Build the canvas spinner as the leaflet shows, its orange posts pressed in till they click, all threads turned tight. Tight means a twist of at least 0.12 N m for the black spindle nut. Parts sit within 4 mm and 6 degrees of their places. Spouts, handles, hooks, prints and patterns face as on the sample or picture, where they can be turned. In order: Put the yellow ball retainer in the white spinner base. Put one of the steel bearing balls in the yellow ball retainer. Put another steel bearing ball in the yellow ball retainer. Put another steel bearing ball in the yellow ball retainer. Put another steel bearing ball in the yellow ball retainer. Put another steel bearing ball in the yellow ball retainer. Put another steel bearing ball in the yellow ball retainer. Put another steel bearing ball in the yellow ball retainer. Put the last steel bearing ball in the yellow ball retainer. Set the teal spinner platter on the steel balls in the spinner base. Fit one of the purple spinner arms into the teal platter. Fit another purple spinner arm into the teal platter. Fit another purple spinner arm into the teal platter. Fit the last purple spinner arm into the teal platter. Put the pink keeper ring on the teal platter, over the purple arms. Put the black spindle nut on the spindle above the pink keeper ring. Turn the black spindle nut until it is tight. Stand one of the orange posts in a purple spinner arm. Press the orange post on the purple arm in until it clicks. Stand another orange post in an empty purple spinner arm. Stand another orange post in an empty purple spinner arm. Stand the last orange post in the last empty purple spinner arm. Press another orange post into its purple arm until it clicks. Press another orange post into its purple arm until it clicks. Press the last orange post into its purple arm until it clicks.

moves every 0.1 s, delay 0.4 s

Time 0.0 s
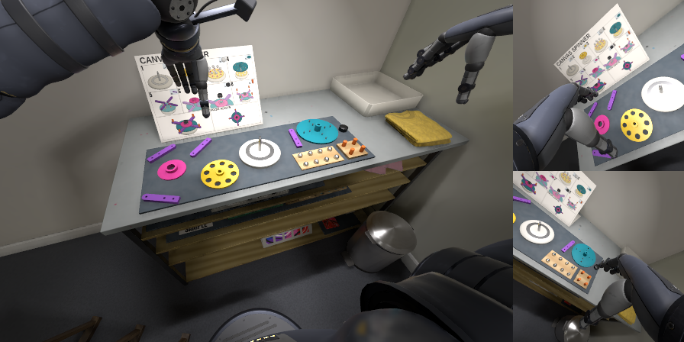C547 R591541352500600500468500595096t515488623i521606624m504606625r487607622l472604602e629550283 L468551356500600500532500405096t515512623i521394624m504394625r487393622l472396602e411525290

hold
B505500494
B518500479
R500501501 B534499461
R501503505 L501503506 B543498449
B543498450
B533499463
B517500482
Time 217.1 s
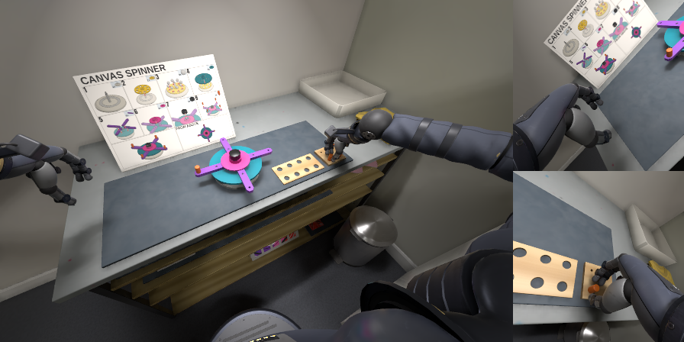C547 R566616380500600500489500599023t515528625i524566625m506566625r490540566l479539559e623552296 L403580316500600500520500402049t515485625i524421625m507421626r490459566l479461559e363543224

Ri500495500m500495500
Rt500506500i500495500m500495500
Rt500506500i500495500m500495500
Rt500506500i500495500m500495500
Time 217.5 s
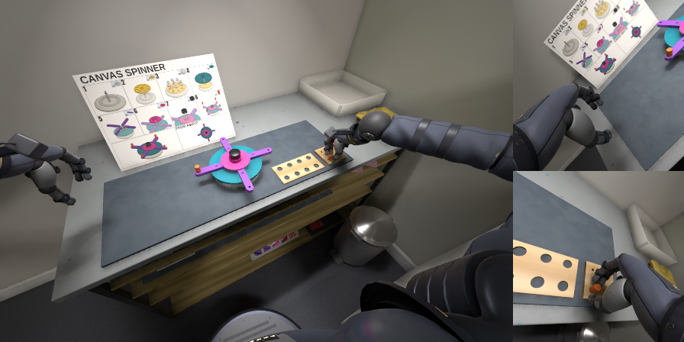C547 R566616380500600500489500599023t515528625i524566625m506566625r490540566l479539559e623552297 L403580315500600500520500402049t515485625i524421625m507421626r490459566l479461559e363543224

Rt500504500i500495500m500495500
Ri500499499m500499499
Rt501510496i499496498m500496497r500500499l500501499
Rt502517493i498494497m499494496r500500497l501500498
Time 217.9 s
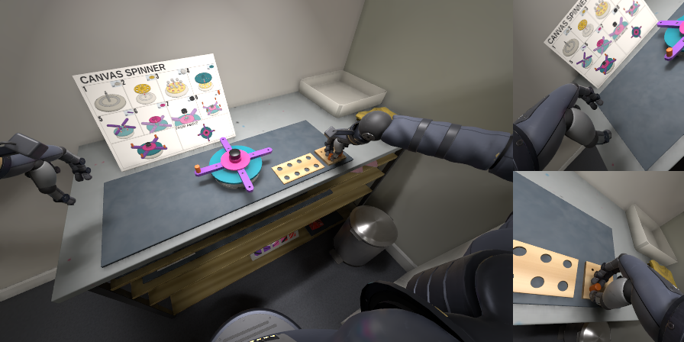C547 R566616380500600500489500599010t515535625i524560626m506560626r490540566l479539559e623552297 L403580316500600500520500402049t515485625i524421625m507421626r490459566l479461559e363543225

Rt502520492i498492497m499491496l501501497
R500498500t502518493r500500497
R500492500i498491497r500500497l501501497
R500484500500499500500r500500497
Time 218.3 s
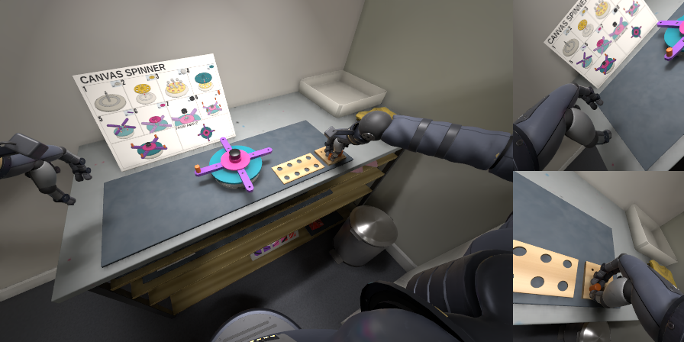C547 R566616380500600500489500599007t515536625i524558625m506559625r490540566l478539559e623552297 L403580316500600500520500402049t515485625i524421625m507421626r490459566l479461559e363543225

R499474500500497500500r500500497l500500498
R495467500500496500500r500500497l500500498
R483465502500495500500
R469469505500493500500t501517494i499491497r500501497l500501498
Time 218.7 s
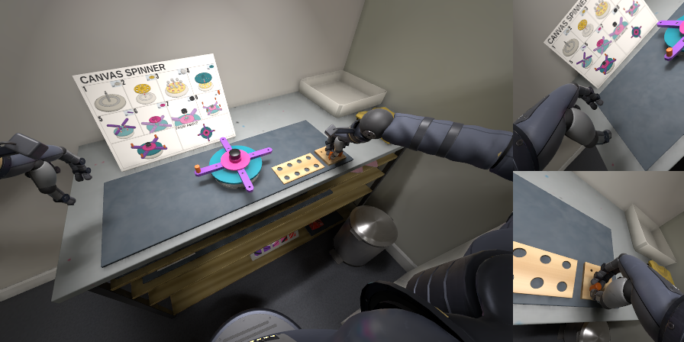C547 R566614380500600500488500599006t515538624i523558625m506558625r490540562l479540555e623551296 L403580315500600500520500402049t515485625i524421625m507421626r490459566l479461559e363543224

R457481507500493500500e483491526
R451493508499494500500e478491531
R449499508500494500500r500501499l500501499e474491532
R449500507500494500500
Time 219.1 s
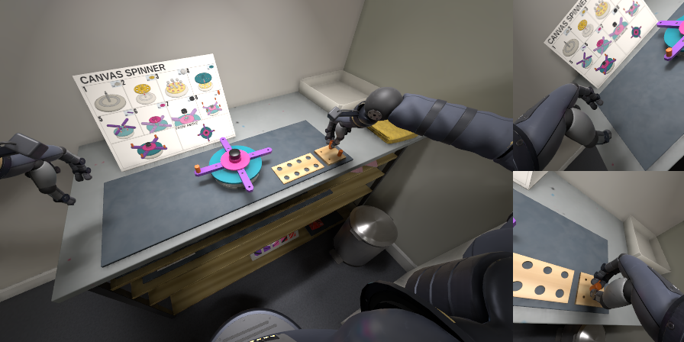C547 R559599381500600501480499598006t515538624i523558625m506558625r490540559l479540553e621549299 L403580316500600500520500402049t515485625i524421625m507421626r490459566l479461559e362543225

R449499507500494500500
R449500507500494501500r499501499
R449500507500494501500
R450500508501495500500
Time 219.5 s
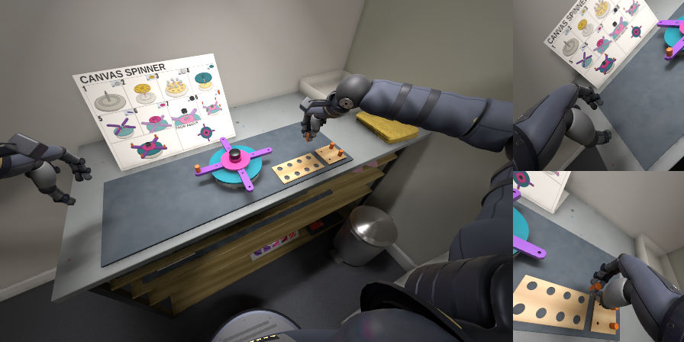C547 R540597383500600500472500596006t515538624i524558625m506558625r490541557l478541552e614546309 L403580315500600500520500402049t515485625i524421625m507421626r490459566l479461559e363543224

R450500508501495500500e463495523
R449500507500494500500
R449499507500494500500
R449500507501494500500
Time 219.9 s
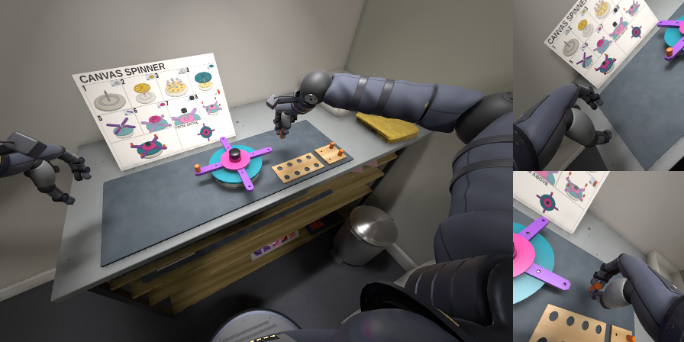C547 R518596387500600500464500593006t515538624i524558625m506558625r490542556l478542551e599544322 L403579315500600500520500402049t515485625i524421625m507421626r490459566l479461559e363543225

R449500507501494501500
R450500507500495501500e456498511
R453499507500495500500
R457499507501495500500
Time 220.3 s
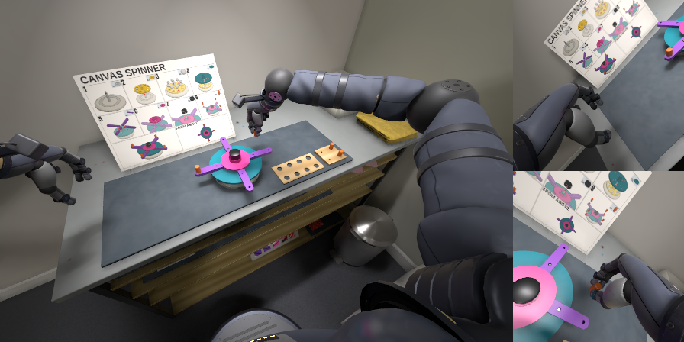C547 R496597390501600500456500590006t515538624i524558625m506558625r490542556l478542551e582543332 L403580316500600500520500402049t515485625i524421625m507421626r490459566l479461559e363543225

R470504504
R484506502501498501500
R494505501
hold
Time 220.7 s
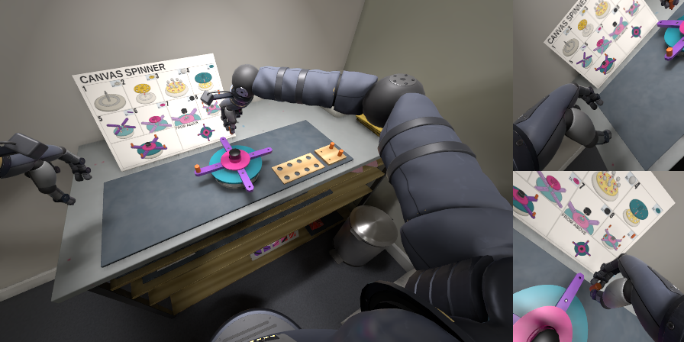C547 R475597393500600500449500586006t515538624i524558625m506558625r490542556l478542551e563543337 L403580315500600500520500402049t515485625i524421625m507421626r490459566l479461559e363543225

R501500500500500500500
hold
R500500500
R501504500
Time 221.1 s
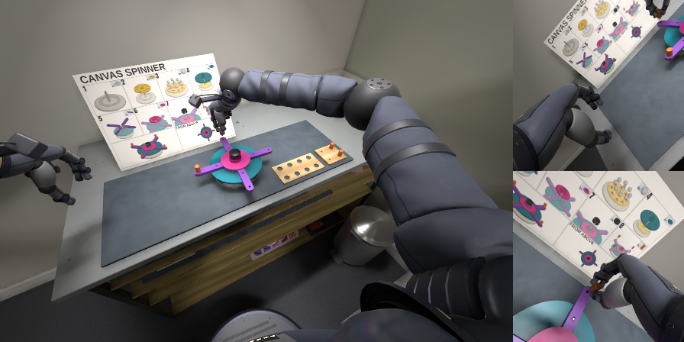C547 R468599394500600500446499584006t515538624i524558625m506558625r490542556l478542551e554545338 L403580315500600500520500402049t515485625i524421625m507421626r490459566l479461559e363543224

R501509499
R501510499
R501508500
R501506500
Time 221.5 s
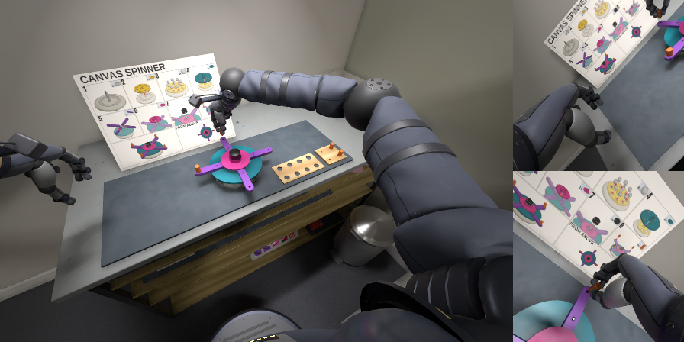C547 R468599394500600500446500584006t515538624i524558625m506558625r490542556l478542551e554545338 L403580316500600500520500402049t515485625i524421625m507421626r490459566l479461559e363543225

R500505500
hold
R500501500
hold
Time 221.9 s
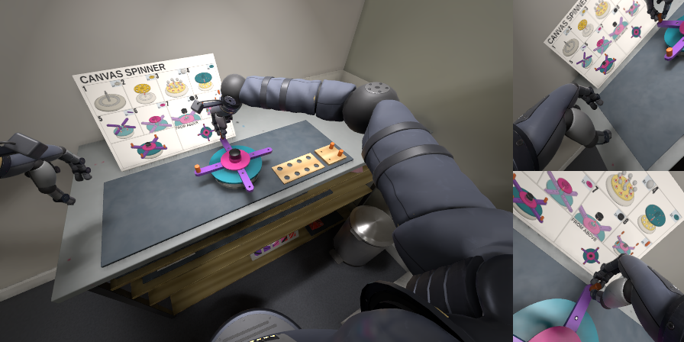C547 R468603394500600500446500584006t515538624i524558625m506558625r490542556l478542551e554547338 L403580315500600500520500402049t515485625i524421625m507421626r490459566l479461559e363543225

hold
Rt500512496i498493498m500493497r500501500
Rt500504499i499498499m500498499
Rt500499500i500501500m500501500r500499500
Rt500498500i500502500m500502500r500499500
Rt500497500i500503500m500503500
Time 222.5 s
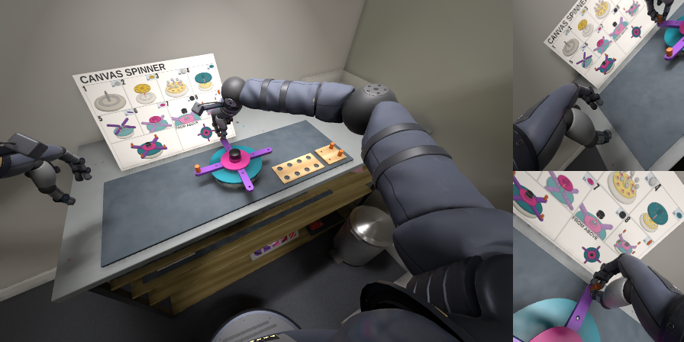C547 R468604394500600500446500584006t515538624i524558625m506558625r490542556l478542551e554548338 L403580315500600500520500402049t515485625i524421625m507421626r490459566l479461559e363543225

Rt500496500i500504500m500504500
Rt500495500i500505500m500505500r500499504l501498502
Rt501496500i500503500m500502500l501497503
Ri500501500r500499507l500498505
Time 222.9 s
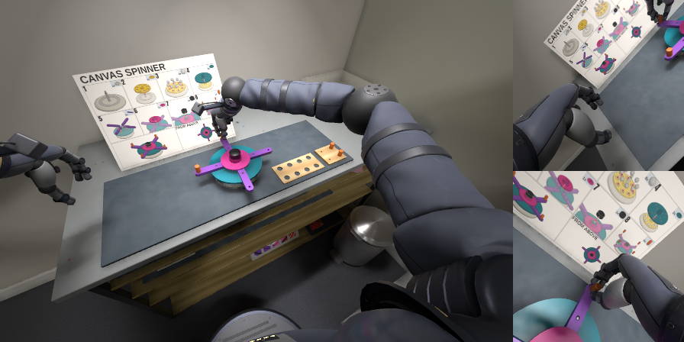C547 R468604394500600500446500584010t514535625i524559625m506560625r490542556l478542551e554548338 L403580315500600500520500402049t515485625i524421625m507421626r490459566l479461559e363543225

Rl500499504
R500499499r500500504
R500494499l501500502
R500490500r500500502
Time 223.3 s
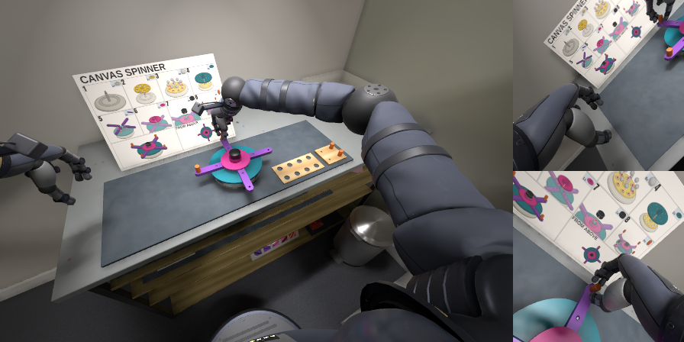C547 R468604394500600500446500584019t515530625i524564625m506565625r490540560l479539554e554548338 L403580315500600500520500402049t515485625i524421625m507421626r490459566l479461559e363543225

R499488502l500500502
R499490503l500500502
R499494502
hold
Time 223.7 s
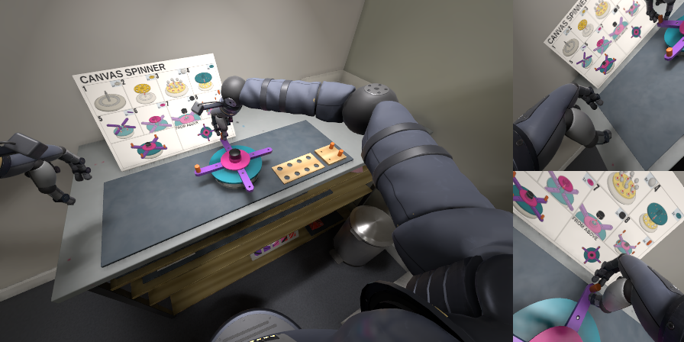C547 R468603394500600500446500584019t515530625i524564625m506564625r490540564l478539557e554547338 L403580315500600500520500402049t515485625i524421625m507421626r490459566l479461559e363543224

hold
Rt500505500i500496500m501496500
Rt500506500i500495500m501495500
Ri500495500m500495500
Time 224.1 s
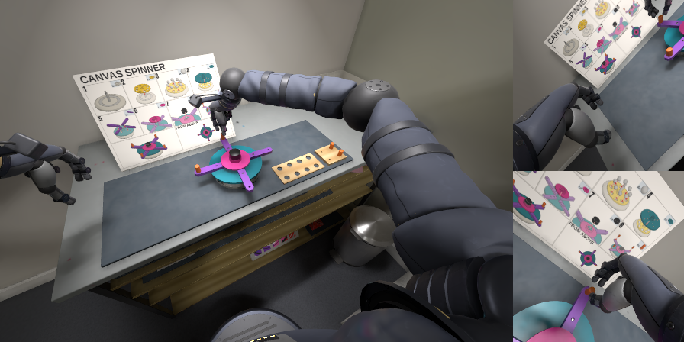C547 R468599394500600500446500584019t515530625i524564625m506564625r490540566l479539559e554546338 L403580316500600500520500402049t515485625i524421625m507421626r490459566l479461559e363543225

Rt500505500i500495500m500495500
Rt500505500i500495500m500495500
Rt500505500i500495500m500495500
Rt500505500i500494500m500495500
Rt500504499i499497499m500498499
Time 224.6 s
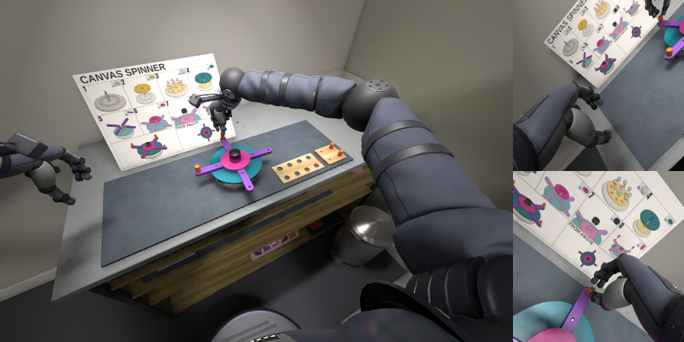C547 R468599394500600500446500584010t515535625i524560625m507560625r490540566l479539560e554546338 L403580315500600500520500402049t515485625i524421625m507421626r490459566l479461559e363543225

R500501500t501517493i498491496m499492496r500500498l500500498
R500504500t503530485i496485493m498486492r500500497l501500497
R500508500t504533482i496484492m498484491
R501510499t503523489i497488495m498489494r500500497l501501497e501502500
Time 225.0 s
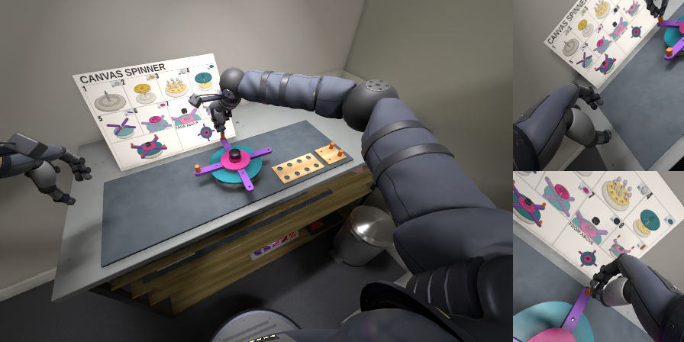C547 R468599394500600500446500584000t515540625i524554626m506554625r490540566l479539560e554546338 L403580315500600500520500402049t515485625i524421625m507421626r490459566l479461559e363543225

R501511499t501514493i498493497m497494497r500500497e500500500
R502515499t501504498i499497499m498499500l501501498e501504500
R502518500t501504498m500499500r500500497l500500498
R503521500t503519490i496489495m500492496l500500498
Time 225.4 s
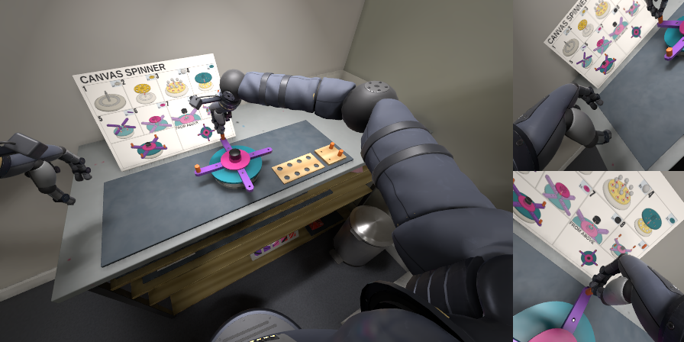C547 R468600395500600500446499584000t516546623i524551625m508550624r490540563l479539557e554547338 L403580316500600500520500402049t515485625i524421625m507421626r490459566l479461559e363543225

R503524500t505532480i494481490m499486491r500501497l500500498
R503525500t505532480m499485491l500501498
Rt504529482i494481490
Rr500501499
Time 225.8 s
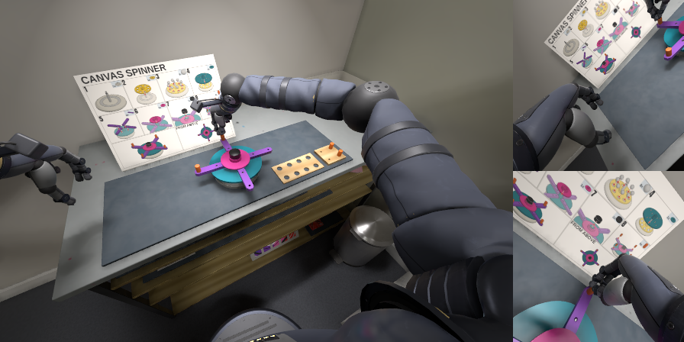C546 R467601395498600502446498584000t516547622i525552625m505549623r490540560l479540554e554547339 L403580316500600501520500402049t515485625i524421625m507421626r490459566l479461559e362544226

Rr500501499l500501499
hold
Rr499501499
Rr499501499
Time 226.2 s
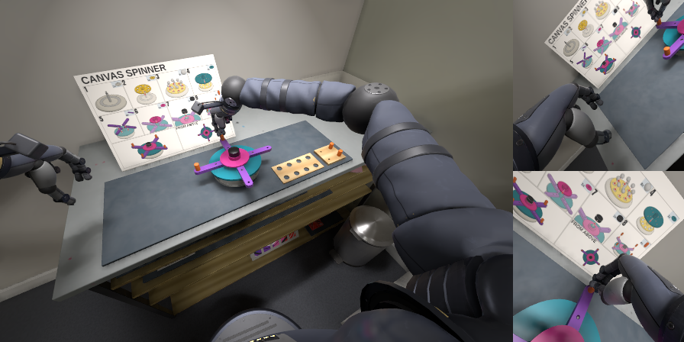C546 R467602395498600502446497584000t517552620i525553625m506548622r490541558l479541552e554548339 L403580316500600501520500402049t515485625i524421625m507421626r490459566l479461559e362544226

R503524500
R503528500
hold
R503525500
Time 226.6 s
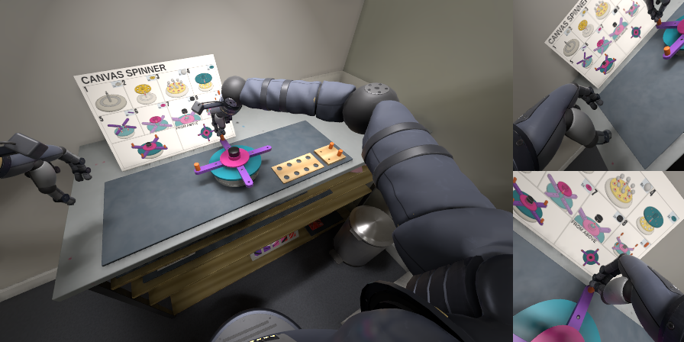C546 R467602395498600502446497584000t517553620i525553625m506548622r490542557l478542551e554548339 L403580316500600501520501402049t515485625i524421625m507421626r490459566l479461559e362544226

Rt504524484
hold
hold
hold
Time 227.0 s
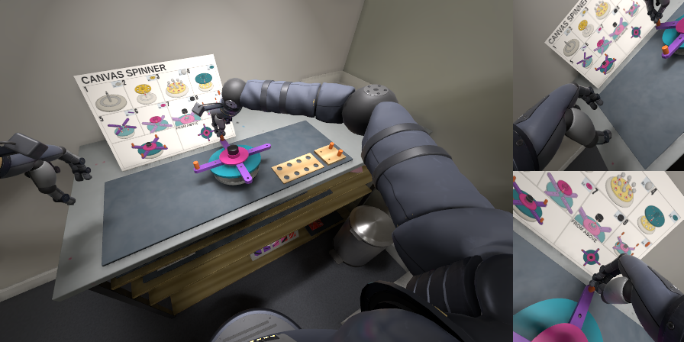C546 R467604395497600503446496584000t517555619i525554626m506548622r490542556l478542551e554548339 L403580316500600501520500402049t515485625i524421625m507421626r490459566l479461559e363544226

R504517499
R504511499
R504506499
R503503500
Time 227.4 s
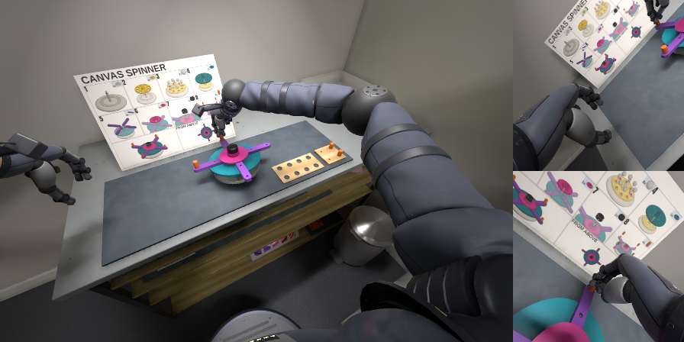C546 R467604395497600503446496584000t517557618i525554626m506547622r490542556l478542551e554549339 L403580316500600501520500402049t515485625i524421625m507421626r490459566l479461559e362544226

R502501501m499493496
R501498502t504522485
R501494501
R501490500
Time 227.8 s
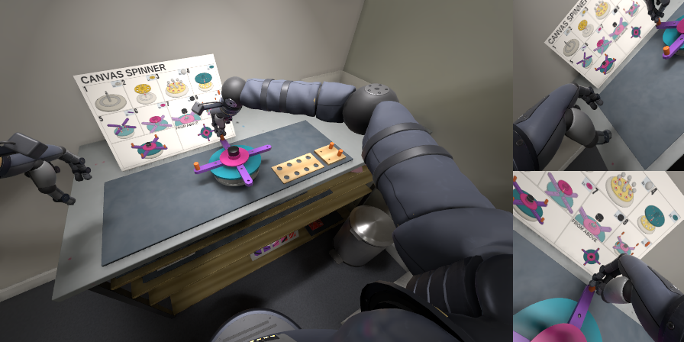C546 R468602394498600502446497584000t516557618i525553625m505542619r490542556l478542551e555547339 L403580316500600500520500402049t515485625i524421625m507421626r490459566l479461559e362543225

R500492499r500501500
hold
hold
hold
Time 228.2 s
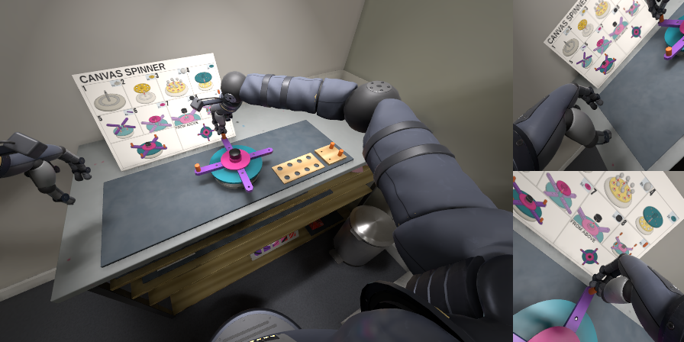C547 R468601394500600500446500584000t516556619i525552625m505541618r490542556l478542551e555546337 L403580315500600500520500402049t515485625i524421625m507421626r490459566l479461559e363543224

R501498500
R501495500i494481491m499494497
R500489500t502512492i497488495m500501500r500499502l500499501
R501484500t499490501i499502500m500515504r501496504l500499503e499490500
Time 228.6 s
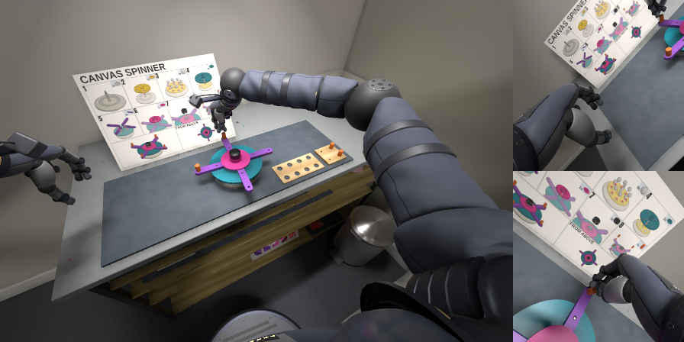C547 R468599394500600500446500584000t516556619i525552625m505541618r490543556l478542551e555546338 L403580315500600500520500402049t515485625i524421625m507421626r490459566l479461559e363543225

R506479500500502500500t498474505i501512502m501522506r500498508l501497506e505485498
R515478500500504500500t497480505i500507502m500516506r500499507l501498507
R531486500500505500500t497473505i501511501m500522507r500500505
R546495501500506500500t498486502i499507500m500510502
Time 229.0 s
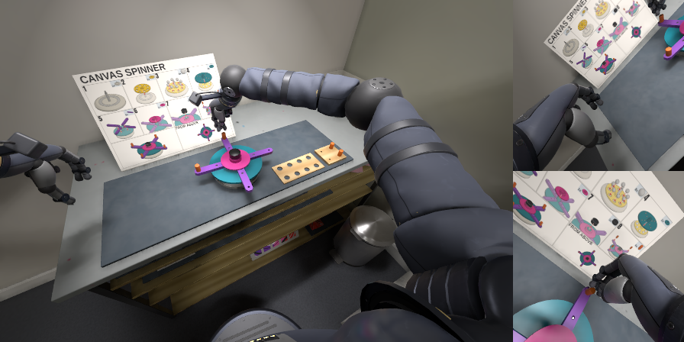C547 R468596394500600500446500584000t516556619i525552625m505542619r490543556l478541551e555545338 L403580316500600500520500402049t515485625i524421625m507421626r490459566l479461559e363543225

R554500501499507500500t500492501r500500502l500500501
R554500501499507500500r500500501e543498489
R553500500500506500500
R553500500500506500500i499500499m500499500
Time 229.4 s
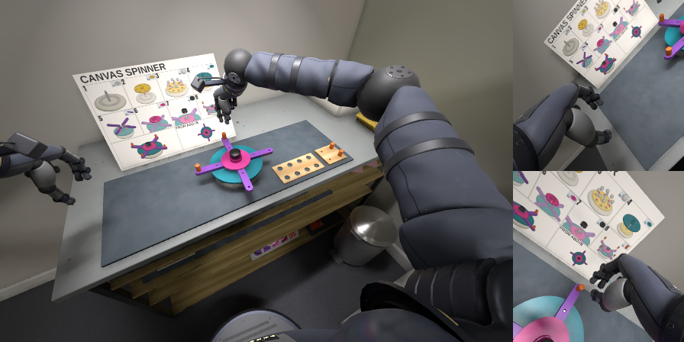C547 R478588394500600501451499587015t514532623i526562627m505563624r490540565l479539559e566540336 L403580316500600500520500402049t515485625i524421625m507421626r490459566l479461559e363543225

R553500501499507500500t501501501i499499499m501499501
R553500501499507499500
R553501501500506499500e533501481
R553500501500506500500e532500479
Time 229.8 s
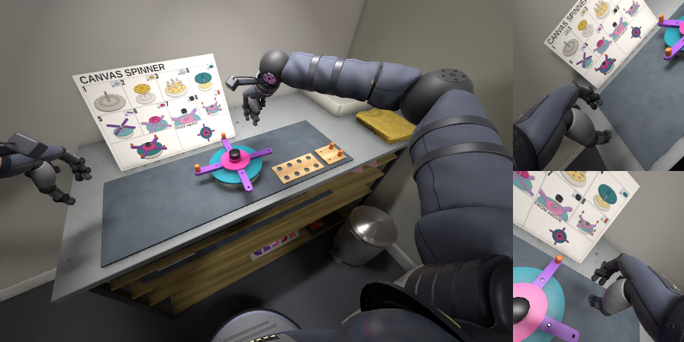C547 R498588394500600501459499591025t514527624i525567627m506567625r490540566l478539559e580540332 L403580315500600500520500402049t515485625i524421625m507421626r490459566l479461559e363543224

R553500500500507500500
R554500500500507500500
R554500501500507500500
R553500501499507500500
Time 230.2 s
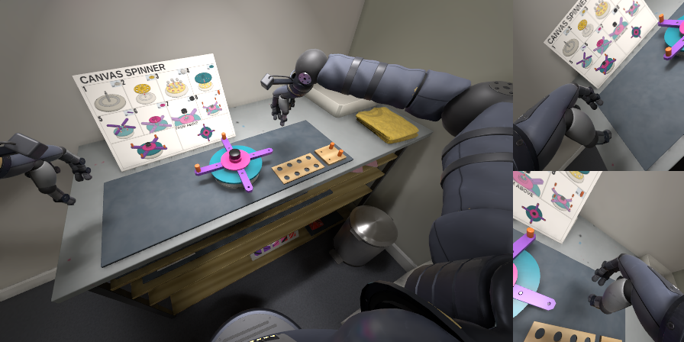C547 R522588395500600500469500595023t515528625i524566626m507566626r490540566l478539559e596541324 L403580315500600500520500402049t515485625i524421625m507421626r490459566l479461559e363543224

R552501501499506499500
R551504501500506499500
R543514500500505500500
R533524500500504500500
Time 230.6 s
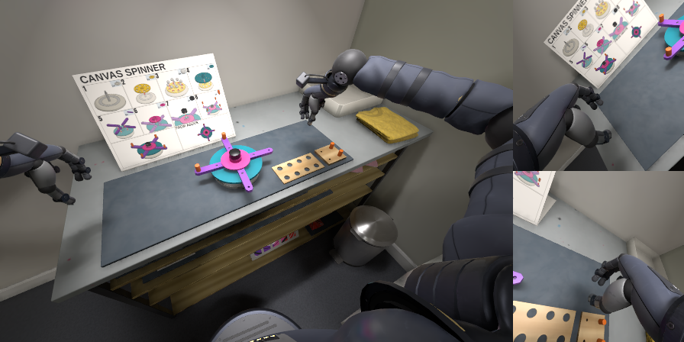C547 R548588395500600501480499598023t515528625i524566626m507566626r490540566l478539559e611544312 L403580315500600500520500402049t515485625i524421625m507421626r490459566l479461559e363543225

R519532501e505504493
R508535501
R501529500
R500522499500501500500
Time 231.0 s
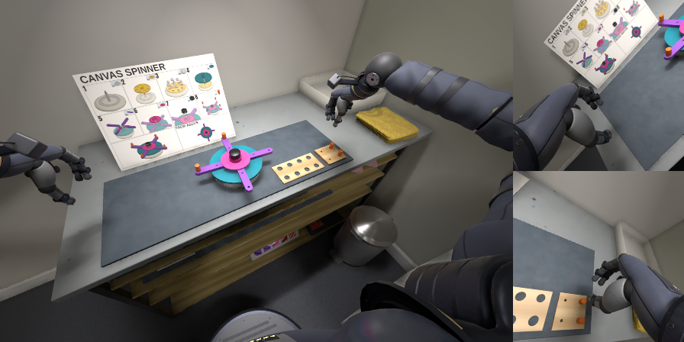C547 R568592395500600500488500599023t515528625i524566626m507566626r490540566l478539559e618548304 L403580316500600500520500402049t515485625i524421625m507421626r490459566l479461559e363543225

R500511500
hold
hold
hold
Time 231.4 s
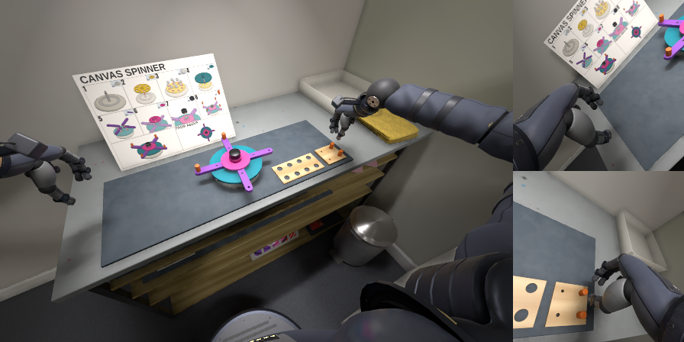C547 R572604396500600500489500599023t515528625i524566626m507566626r490540566l478539559e618549304 L403580315500600500520500402049t515485625i524421625m507421626r490459566l479461559e363543224

hold
R499506499
R498512499
R499515500
R499515500
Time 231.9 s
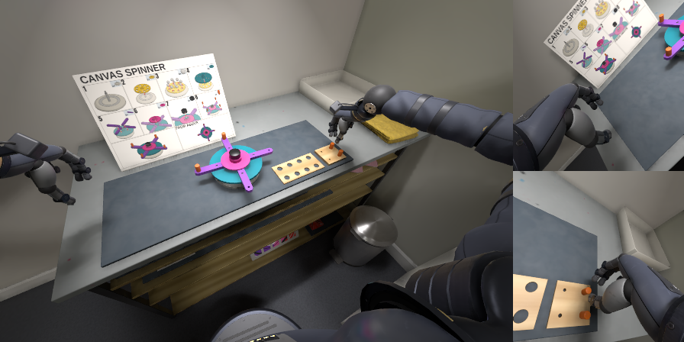C547 R572607396500600500490500600023t515528625i524566626m507566626r490540566l478539559e618550304 L403580315500600500520500402049t515485625i524421625m507421626r490459566l479461559e363543225

R499513500
R500510500
R500505500
hold
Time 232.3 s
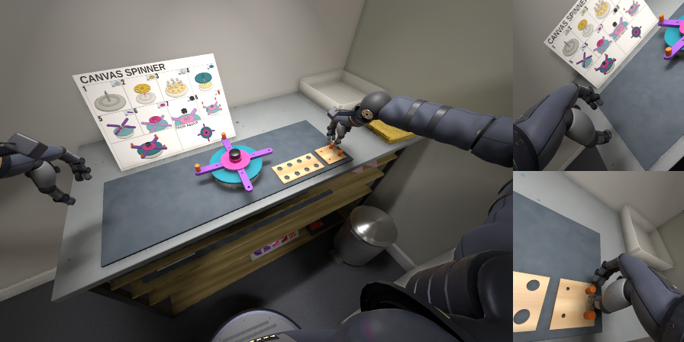C547 R571613395500600500490500600023t515528625i524566626m507566626r490540566l478539559e618551305 L403580315500600500520500402049t515485625i524421625m507421626r490459566l479461559e363543224

hold
Rt500505500i500495500m500495500
Rt500506500i500494500m500494500
Rt500506500i500494500m500494500
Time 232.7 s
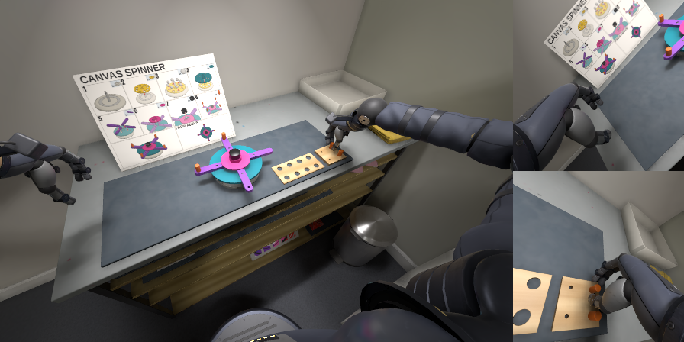C547 R571616396500600500490500600023t515528625i524566626m507566626r490540566l478539559e617551305 L403580315500600500520500402049t515485625i524421625m507421626r490459566l479461559e363543225

Rt500506500i500494500m500494500
Rt500506500i500494500m500494500
Rt500501499i500494499m500498499
Ri500493500
Rt500509498i499497499m499495498
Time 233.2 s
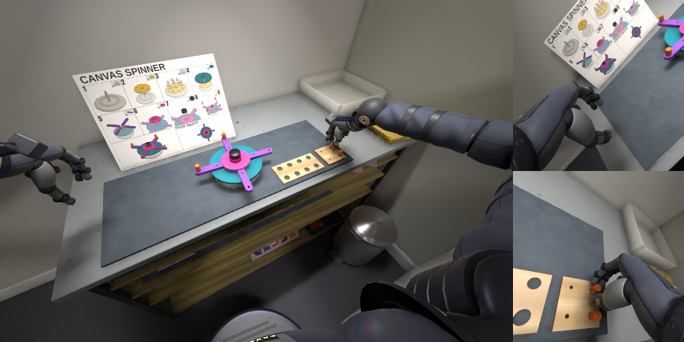C547 R571616396500600500490500600011t515534625i524559626m507560626r490540566l478539559e617551305 L403580315500600500520500402049t515485625i524421625m507421626r490459566l479461559e363543225

Rt501516496i498496498m499492497r500500498l501501498
Rt502518495i498496497m499492497r500500497
R500499500t502516495l501501497
R500492500i499494497m500491496r500500497
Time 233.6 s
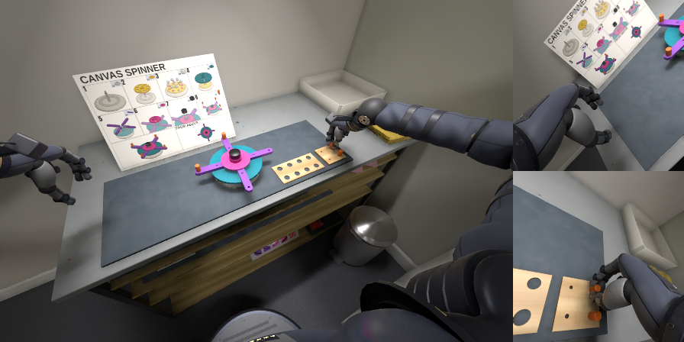C547 R571616396500600500490500600009t515533625i525555627m507559626r490540566l478539559e617551305 L403580315500600500520500402049t515485625i524421625m507421626r490459566l479461559e363543225

R500483500500499500500i498493497r500500497l500500498
R498471499500497500500l500500498
R494462496500495500500r500500497l500500498
R482464487500493500500
